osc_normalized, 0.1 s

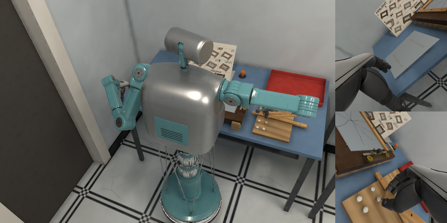R 325 -382 148, 3 -5 -100, 94 33 1, 18, tips 14 30 124, 21 63 125, 4 64 125. L 151 490 195, 0 0 -100, -100 0 0, 96, tips 15 12 123, 21 -106 124, 4 -106 125. Base. Camera -904 -436 1401, 60 36 -72, 42 -90 -9

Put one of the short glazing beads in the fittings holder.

[-0.009, -0.053, -0.009, 0.002, -0.002, -0.112, 0.93, 0.000, 0.000, 0.000, 0.000, 0.000, 0.000, 0.000, 0.000, 0.000, 0.000, 0.000, 0.000, 0.000, 0.000, 0.000, -1.00, 0.000, 0.000, 0.000, 0.000, 0.000, 0.000, 0.000, 0.000, 0.000, 0.000, 0.000, 0.000]
